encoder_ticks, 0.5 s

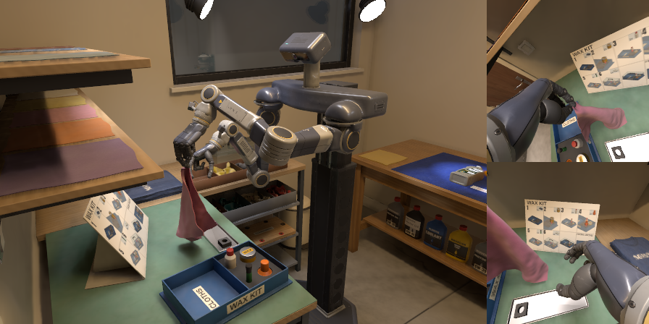R joints 41 13 -32 136 16 -95 44, 434 -195 1041, 31 47 -82, 86 -50 4, 55, tips 15 12 124, 24 82 126, 7 81 125, -10 40 66, -21 39 60. L joints 3 98 -70 75 55 -102 70, 552 -31 1171, 0 1 -100, -99 -13 0, 0, tips 16 -49 121, 26 -53 125, 2 -51 124, -10 -43 56, -22 -42 51. Torso joints 616. Base. Camera 955 988 1576, -49 -80 -35, -85 53 -3
2513,2196,1687,3591,2234,963,2549,55,15,12,124,24,82,126,7,81,125,-10,40,66,-21,39,60,2079,3163,1251,2901,2675,886,2846,0,16,-49,121,26,-53,125,2,-51,124,-10,-43,56,-22,-42,51,616,0,0,2048

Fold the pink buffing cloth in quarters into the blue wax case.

2457,1982,1634,3629,2030,1159,2645,55,15,12,124,25,82,126,7,81,125,-10,41,65,-21,39,59,2021,3179,1226,2826,2653,812,2971,0,19,-70,109,20,-40,119,5,-39,117,-10,-44,56,-22,-42,51,617,0,0,2048
